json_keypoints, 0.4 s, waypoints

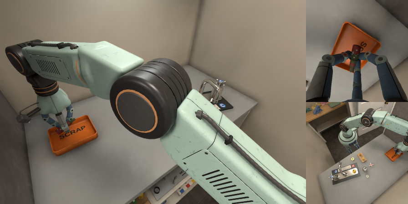R 586 261 65, 0 0 -100, 100 1 0, 13, tips 0 -23 147, 11 5 144, -6 5 146. Base. Camera 122 237 490, 60 -48 -64, -59 -80 5
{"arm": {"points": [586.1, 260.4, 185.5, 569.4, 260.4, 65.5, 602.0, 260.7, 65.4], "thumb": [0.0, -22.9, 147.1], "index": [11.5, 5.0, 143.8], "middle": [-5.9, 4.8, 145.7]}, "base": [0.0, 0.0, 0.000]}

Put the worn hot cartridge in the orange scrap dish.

{"arm": {"points": [585.6, 260.0, 164.4, 575.6, 261.0, 44.4, 595.6, 261.0, 44.4], "thumb": [0.0, -8.3, 141.1], "index": [11.0, -0.6, 142.4], "middle": [-2.8, -5.4, 141.5]}}
